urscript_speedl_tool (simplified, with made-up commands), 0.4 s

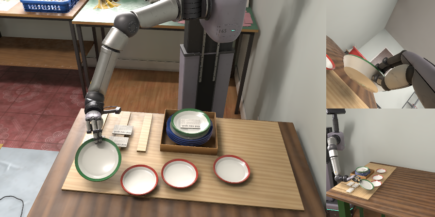R -208 696 705, 11 58 -81, 9 -81 -57, 0, tips 13 36 103, 21 45 105, 8 46 106, -8 36 47. Base. Camera 796, 0 62 78, 100 -1 0

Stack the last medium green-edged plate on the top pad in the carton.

speedl(in_tool([0.202, 0.023, -0.101, 0.00, 0.51, -0.34]), a=5)
rq_move(255)
set_thumb([0.000, 0.000, 0.000])
set_index([0.000, 0.000, 0.000])
set_middle([0.000, 0.000, 0.000])
set_ring([0.000, 0.000, 0.000])
set_base([0.000, 0.000, 0.000])
